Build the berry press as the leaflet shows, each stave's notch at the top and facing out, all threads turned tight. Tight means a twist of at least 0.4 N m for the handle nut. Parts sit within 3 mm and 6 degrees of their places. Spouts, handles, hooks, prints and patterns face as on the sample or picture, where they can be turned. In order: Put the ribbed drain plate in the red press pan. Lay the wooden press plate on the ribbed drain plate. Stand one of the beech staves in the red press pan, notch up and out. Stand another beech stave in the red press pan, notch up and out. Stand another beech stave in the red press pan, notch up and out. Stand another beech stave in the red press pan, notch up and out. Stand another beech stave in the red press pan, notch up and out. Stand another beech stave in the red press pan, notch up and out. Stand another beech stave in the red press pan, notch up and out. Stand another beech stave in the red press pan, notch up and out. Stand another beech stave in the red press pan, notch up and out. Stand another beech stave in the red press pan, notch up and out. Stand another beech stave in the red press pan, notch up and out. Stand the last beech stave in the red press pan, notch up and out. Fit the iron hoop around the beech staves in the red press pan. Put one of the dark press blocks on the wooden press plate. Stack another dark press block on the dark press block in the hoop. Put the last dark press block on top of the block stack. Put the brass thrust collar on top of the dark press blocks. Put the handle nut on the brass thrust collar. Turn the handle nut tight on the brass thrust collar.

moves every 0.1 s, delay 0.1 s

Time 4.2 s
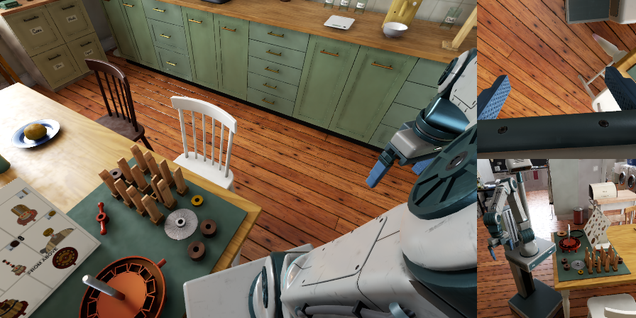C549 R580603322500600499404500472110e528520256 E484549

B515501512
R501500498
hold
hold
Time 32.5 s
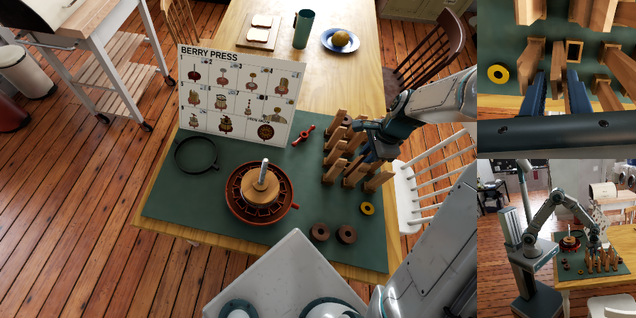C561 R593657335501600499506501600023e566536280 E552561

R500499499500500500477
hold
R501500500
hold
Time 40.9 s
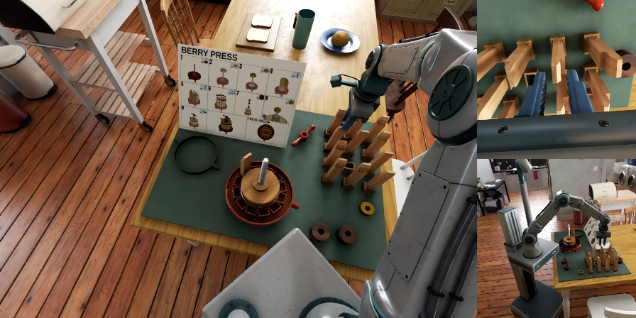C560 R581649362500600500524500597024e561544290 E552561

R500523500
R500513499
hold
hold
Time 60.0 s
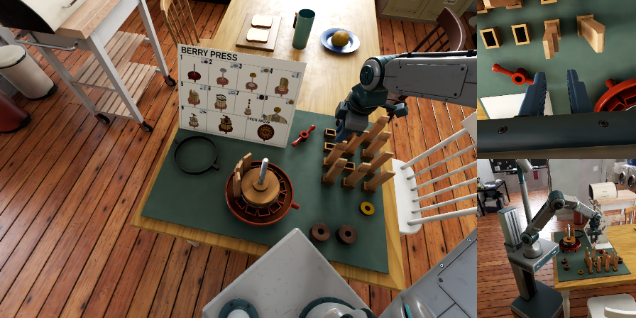C560 R573643347499600500475500403024e582538274 E552561

R509507500500499499500
hold
hold
hold
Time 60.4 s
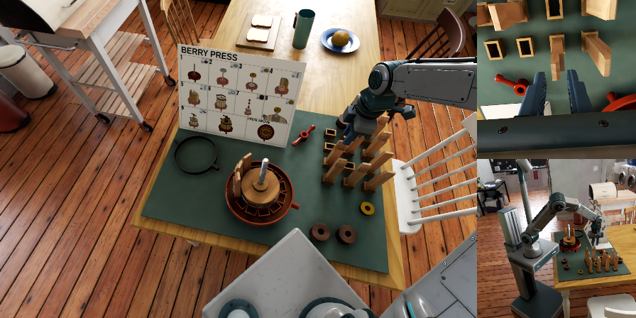C561 R578646347500600500478500403024e585540274 E552561

R499508500
R499516501
R499521501
R500521500
R500518499
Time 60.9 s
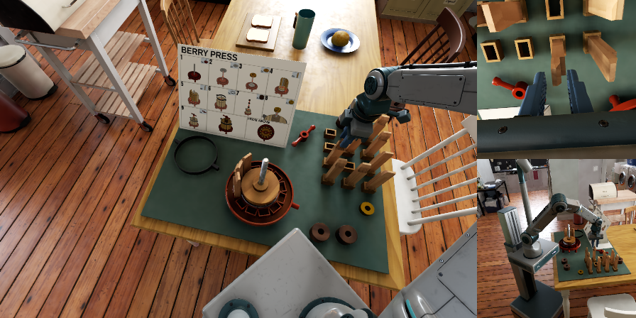C561 R577651347500600500478500403024e585542276 E552561

R500514500
R500508500
hold
hold
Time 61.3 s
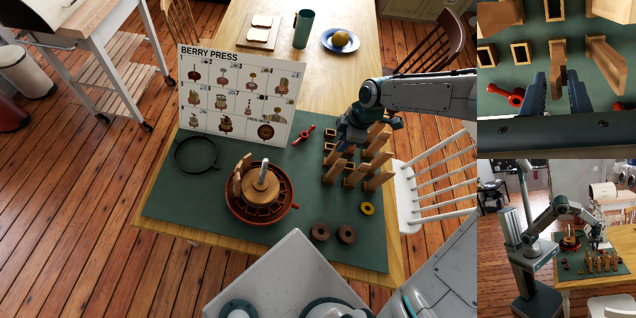C561 R577657347500600500478500403024e586544279 E552561

R500499500500500500476
hold
R500500500
hold
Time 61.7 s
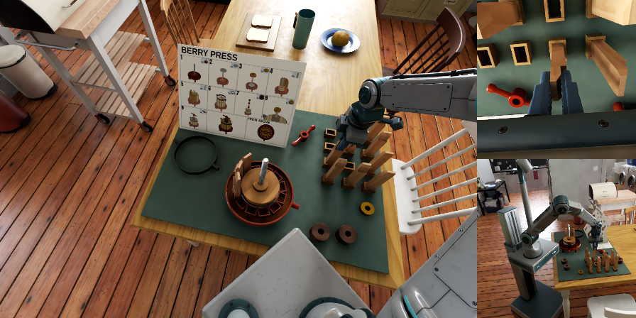C561 R577657347500600500478500403010e586544279 E552561

R500498500
R500488500
R500476500
R500467500
R500463499
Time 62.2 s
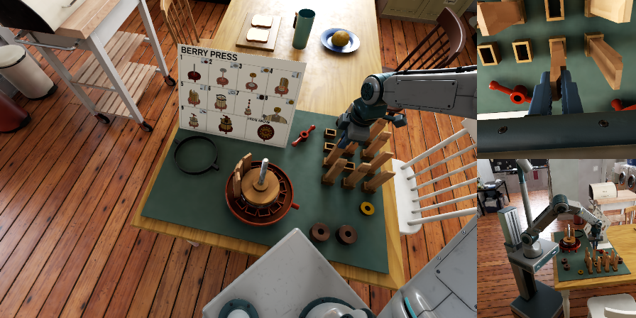C561 R577653347500600500478500403010e585542277 E552561

R499456499
R496449497
R491445493
R488445489
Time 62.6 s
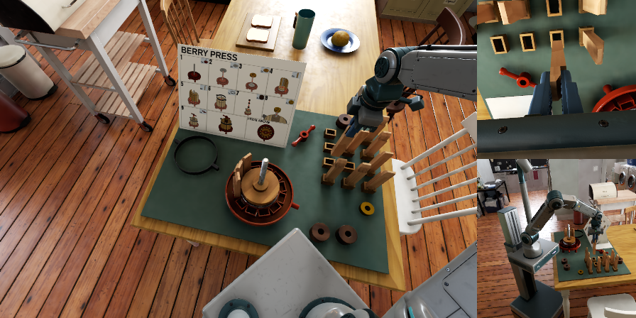C561 R577635347500600500477500403010e582535270 E552561

R481449483500502500500
R474455477500505501500
R466465471500509501500
R461475467499511500500
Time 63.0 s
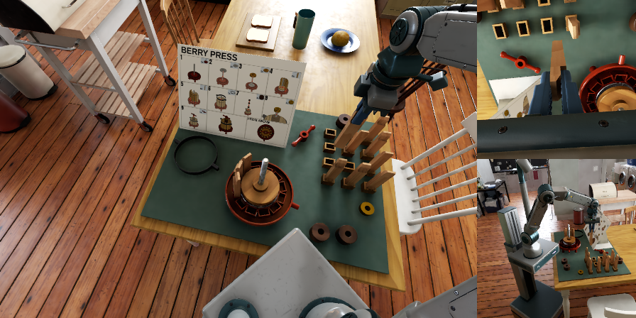C561 R569615340500600501474501403010e573526258 E552561

R458486464499510500500
R456493464499510500500
R455497464500510501500
R453499465500510501500
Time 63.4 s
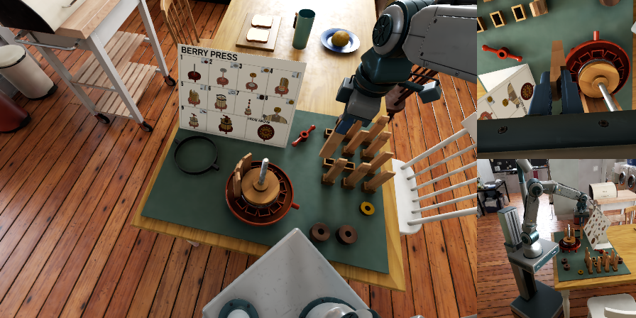C561 R553608326500600500460501408010e558518244 E552561

R452499467500511500500
R450499471499510500500
R448498475499509500500
R446499479499509501500
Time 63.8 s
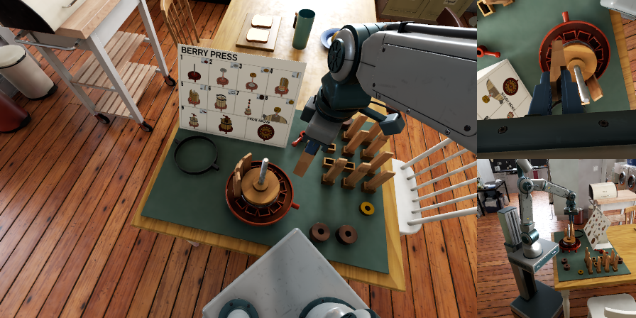C560 R533607313500600501447501415010e543515232 E552561

R445503485500509501500
R446509490500510501500
R454523494500511501500
R464538496500512501500e530507549
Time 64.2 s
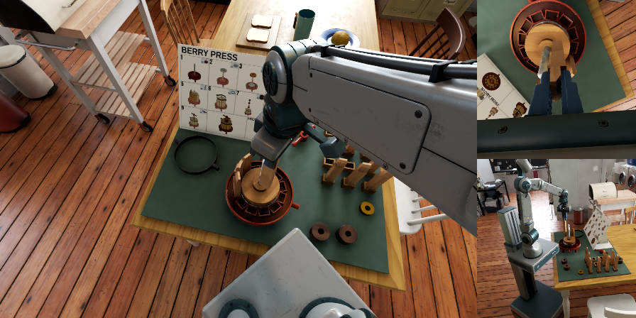C560 R511609307500600501436501423010e540515231 E552561

R477550497500513501500
R486553499500512501500
R493546499500509500500
R497534499500506500500
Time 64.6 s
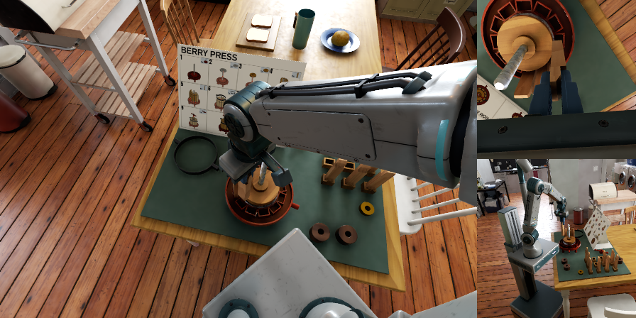C561 R500627305499600502424501435010e550519251 E552561

R501518500
R501506500
hold
hold
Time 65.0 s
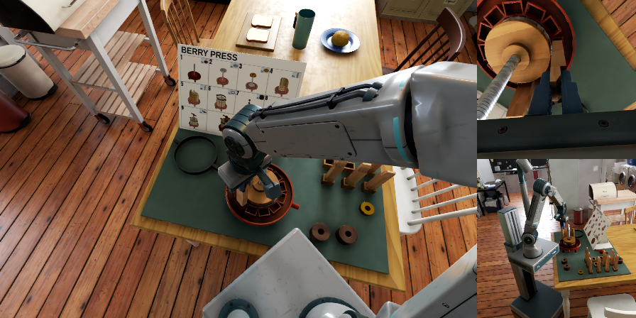C561 R499636305499600502421500439010e550522259 E552561

hold
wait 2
R501499500
hold
hold
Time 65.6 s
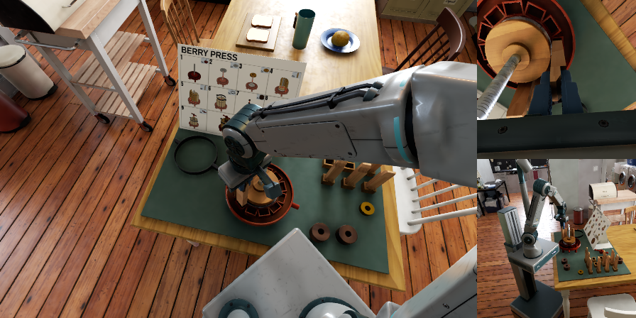C561 R499636305499600502421501439010e550522259 E552561

R500500500
hold
R500502500
R500504500
R499507499
R500510500
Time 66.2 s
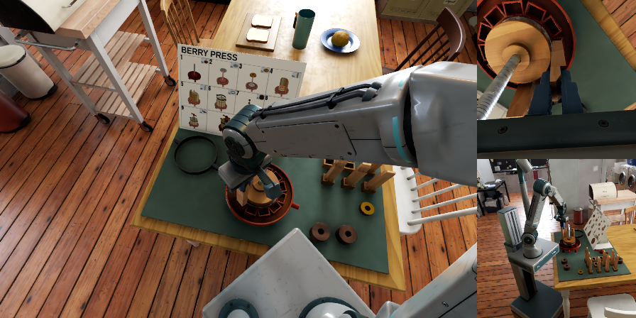C561 R499637305499600502421501438010e550522259 E552561

R500513500
R500518500
R500518500
R500514500
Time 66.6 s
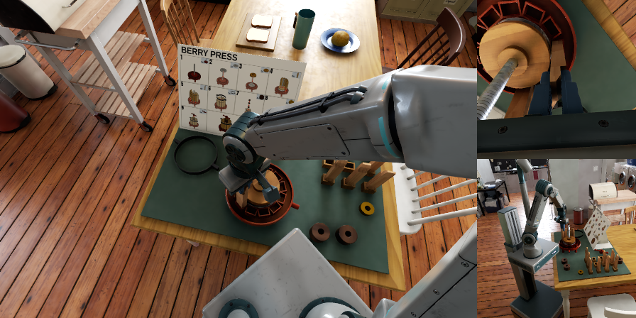C560 R499642305499600502421500439010e550524264 E552561

R500508500
hold
hold
R501503500500500500514
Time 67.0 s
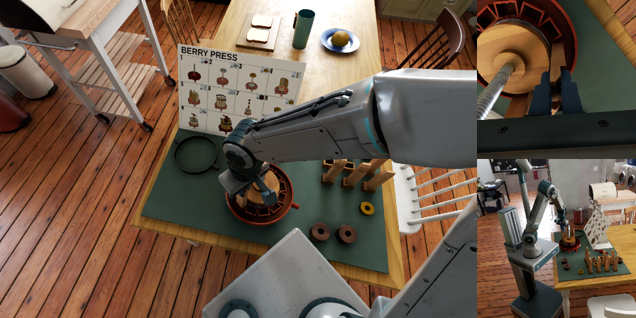C560 R499645306499600502421501438010e549525267 E552561

hold
hold
hold
R501500500
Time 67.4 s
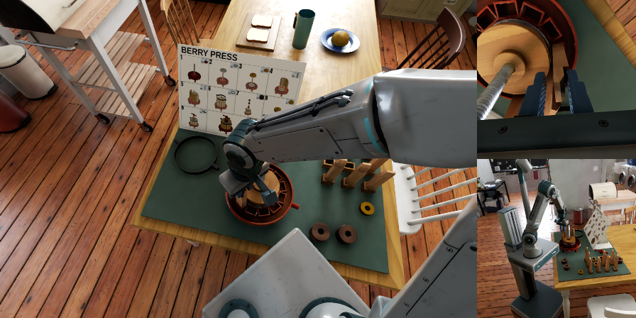C560 R499646305499600501421500438024e549525267 E552561

R501489500
R502476500
R513468502500499500500
R527470505500497500500
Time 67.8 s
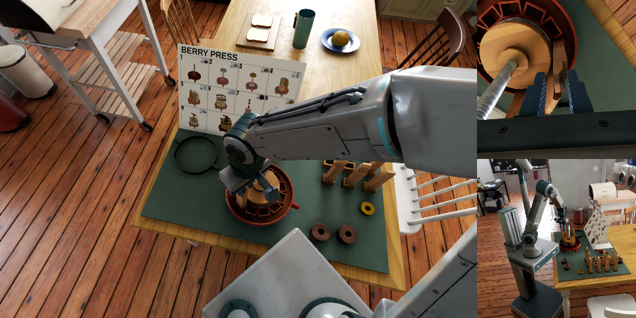C561 R500640305499600502421501438024e550524263 E552561

R542481509500493500500
R551492510500490500500
R556501512500489500500
R557505515500490500500e523502497
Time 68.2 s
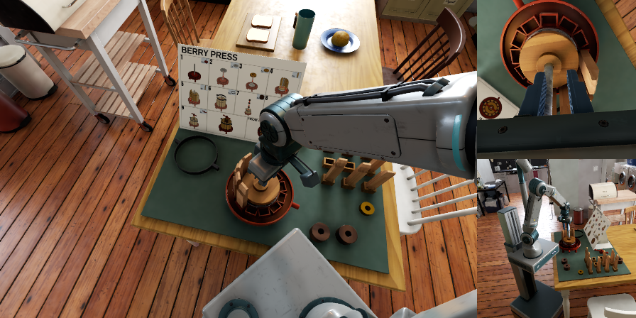C560 R517633309499600501428500431024e555520252 E552561

R554506518500491499500e527505504
R553506522500492499500
R552507525501491499500
R551507527501490500500
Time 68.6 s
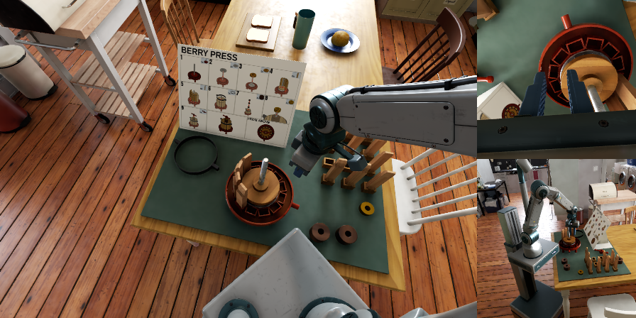C561 R539635316499600500438500422024e565522252 E552561

R549507529500489500500
R549506531500489499500
R547507533500490499500
R546506533501490499500
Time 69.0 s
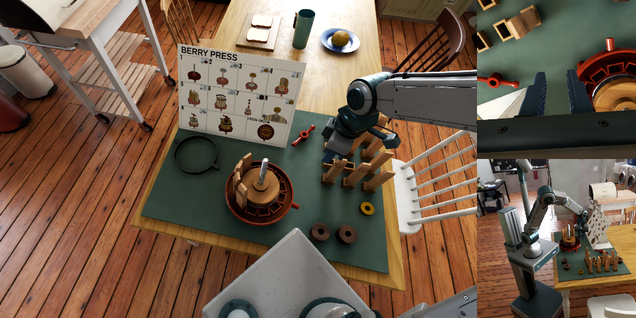C561 R559638328500600500451500413024e578528258 E552561

R546507534501490500500
R546507535501490500500
R545507535500489499500e529530520
R544507535500488499500
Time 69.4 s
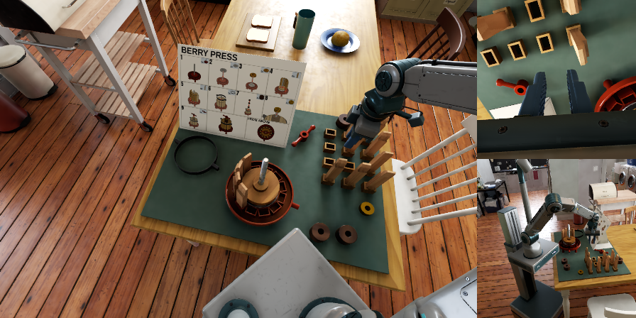C561 R578641343499600500463500407024e591538266 E552561

R543508534500489500500
R540509531501492500500
R529509522501495499500
R517509513
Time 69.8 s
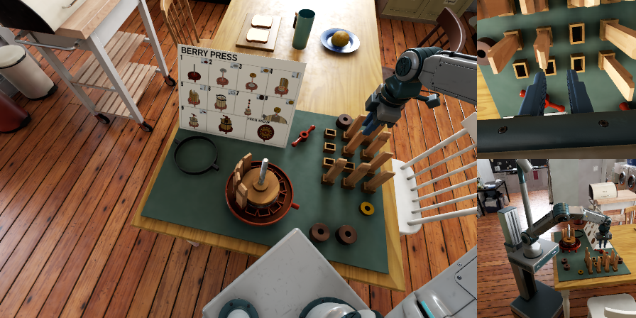C561 R595645356499600500477500403024e600551274 E552561

R507505506
hold
hold
hold
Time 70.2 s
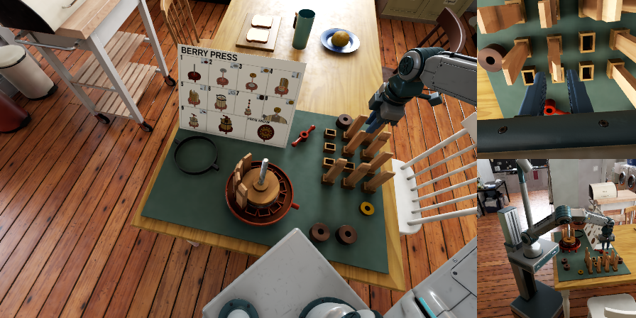C561 R598646358500600500478500402024e602555277 E552561

hold
R499508500
R497516500499501499500
R497522500
R498522500
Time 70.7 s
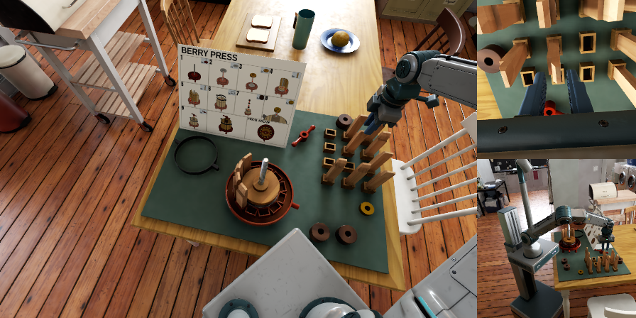C560 R598649358501600500477500403024e602556278 E552561

R500518500
R500514500
R500508500
hold
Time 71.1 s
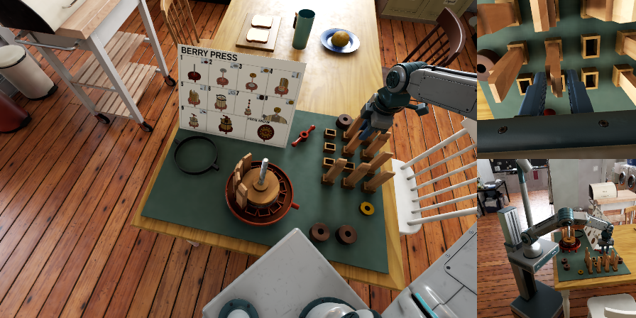C561 R597657358501600499477499403024e602559280 E552561

hold
R500499500500500500476
hold
hold
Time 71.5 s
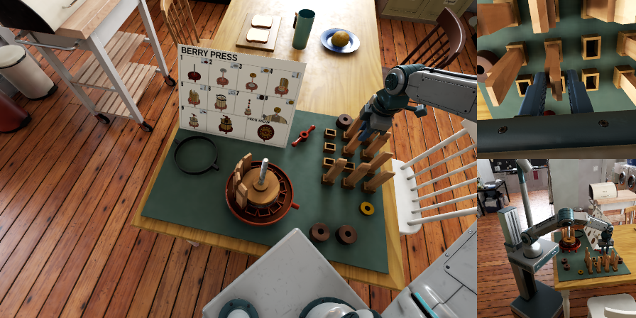C561 R597658358501600499477499403024e602560280 E552561

hold
R500498500
R500488500
R500476499
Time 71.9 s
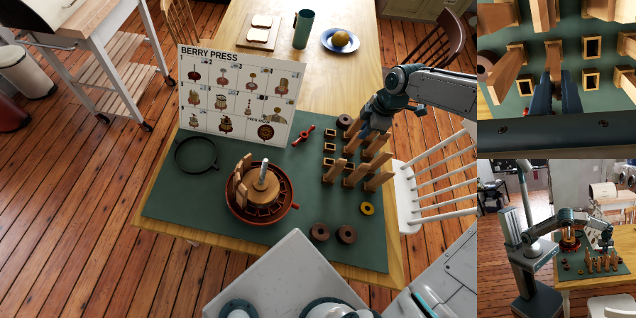C561 R597657358501600499477500403010e602559280 E552561

R499469499
R495470499
R481476499500498500500
R465482497500497500500e488487498
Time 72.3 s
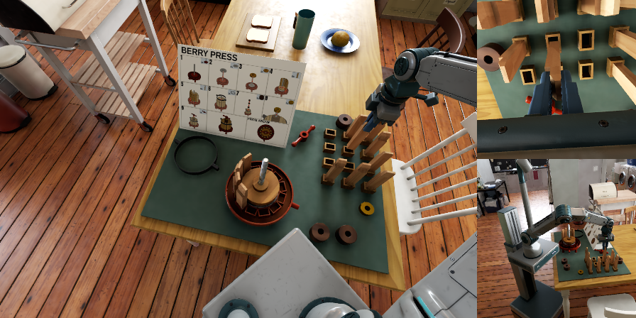C561 R596646358501600499477500403010e600554278 E552561

R451488496500494500500e485488501
R445490496500493500500
R442492495500492500500
R440492495500493500500
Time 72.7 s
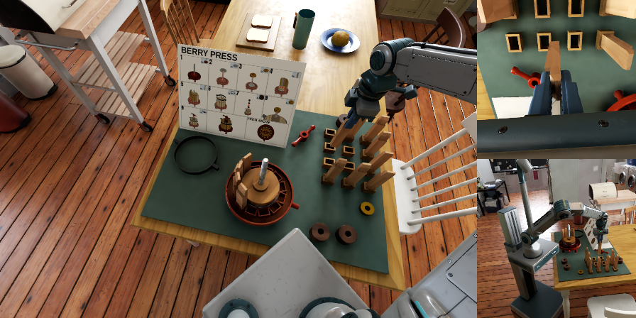C561 R576641357502600500485500401010e594549277 E552561

R441493493500493500500
R441493492500493501500
R441493489500492501500
R442492487500492500500e480493505
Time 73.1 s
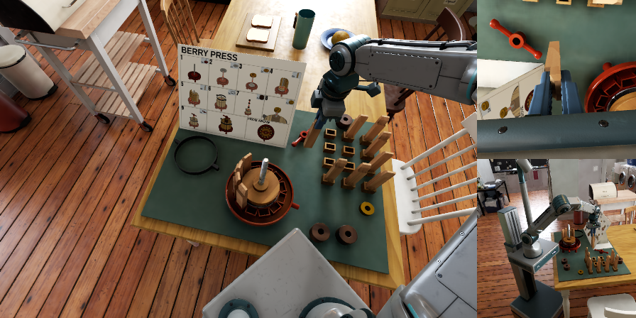C561 R552638354501600500495500400010e584544280 E552561

R444493483500493500500
R446493478500495500500
R448493472500495501500
R451493468499494500500
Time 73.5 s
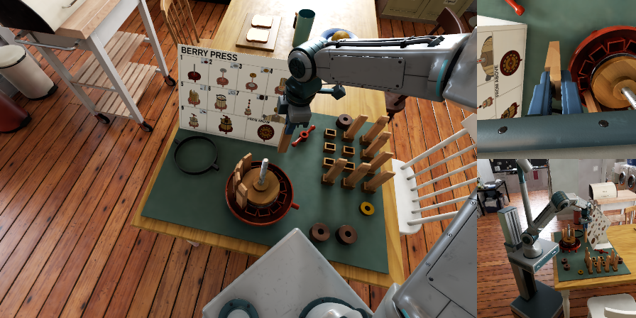C561 R529635346502600500504500400010e576541281 E552561

R456495468499493500500
R462498471500494500500
R475504480500496501500
R487508489
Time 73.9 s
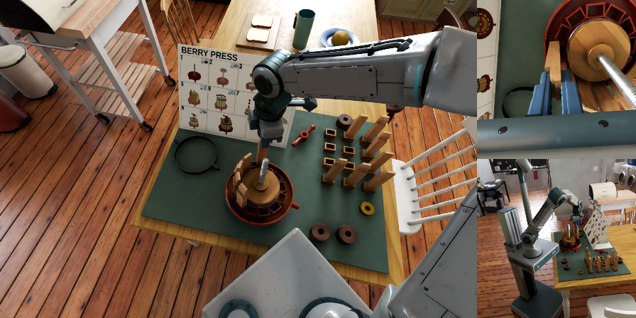C561 R512634334502600500513500401010e567536279 E552561

R496507496
R499503499
hold
hold
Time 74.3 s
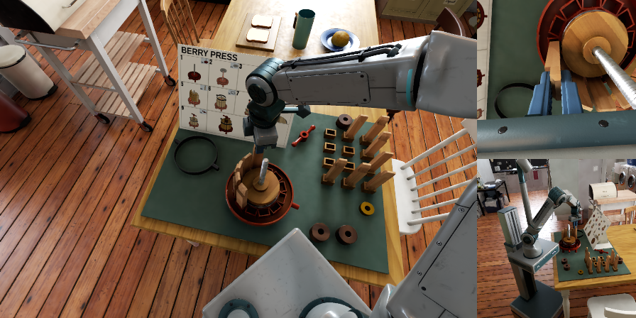C560 R510636333501600500514500401010e566536279 E552561

R501503501
R501506501
R500509501
R500511500
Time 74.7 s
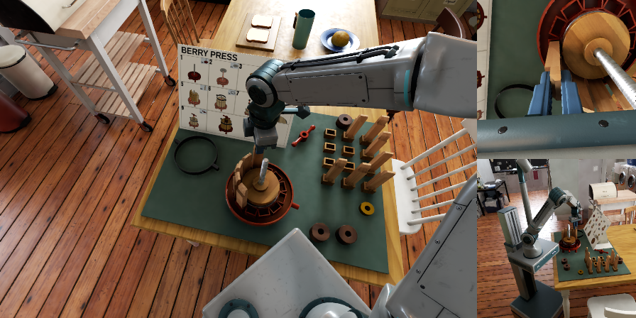C561 R510638333501600500514500401010e566536280 E552561

R500516500
R500519500e501509510
R500517500e501508509
R501511500e500505506
